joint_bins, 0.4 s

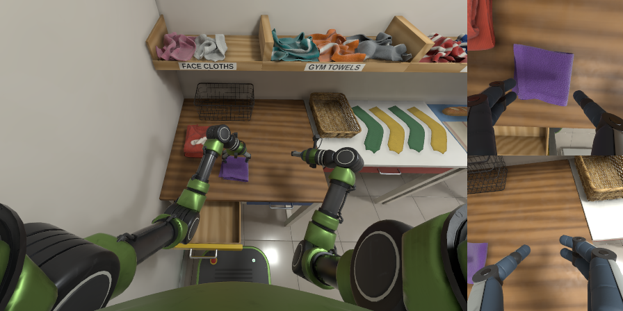R joints 27 0 116 53 -96 66, 553 -317 960, 64 -2 -77, -2 -100 0, 46, tips 0 -32 145, 12 31 147, -12 31 147. L joints -19 18 88 37 -88 108, 565 -13 878, 10 0 -99, -7 -100 0, 90, tips 0 54 146, 12 -53 147, -12 -53 147. Torso joints 647. Base. Head 0 57. Camera 103 -1 1639, 54 0 -84, 0 -100 0

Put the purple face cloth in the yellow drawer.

128 128 128 128 128 128 92 128 128 128 128 128 128 128 128 128 129 128 124 128 131 125 183 128 128 128 128 128 128 128 128 128 128 128 128 128 128 128
